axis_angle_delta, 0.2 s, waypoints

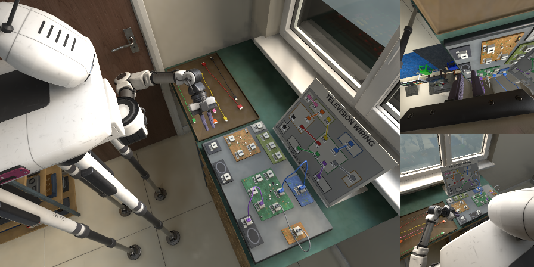R 541 -10 135, 0 -69 -72, 100 1 0, 18. Base. Camera 377 -591 1006, 11 54 -83, 93 -36 -11

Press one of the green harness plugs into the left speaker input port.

position: -1.0 5.3 -0.1; rotation: 0.59 0.64 -0.50 0.4
base: 0.0 0.0 0.0
